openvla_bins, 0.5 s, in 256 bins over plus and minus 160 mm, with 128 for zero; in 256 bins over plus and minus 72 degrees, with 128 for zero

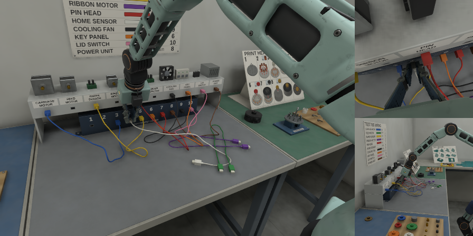R -183 -2 817, -24 60 77, 89 -17 42, 15. Base. Camera 1263, 6 -87 -49

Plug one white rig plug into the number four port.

133 131 120 128 128 128 0 128 128 128
